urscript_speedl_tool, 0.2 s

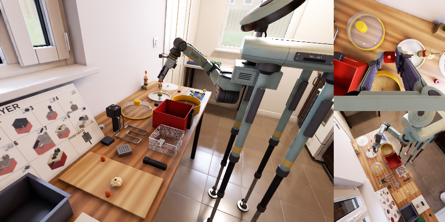R -16 336 1085, -43 90 2, 4 0 100, 31. Base. Camera 546, 3 48 88, 100 -7 0

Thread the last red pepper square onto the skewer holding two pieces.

speedl(in_tool([-0.054, 0.198, 0.007, 0.00, 0.00, 0.00]), a=5)
rq_move(194)
set_base([0.000, 0.000, 0.00])
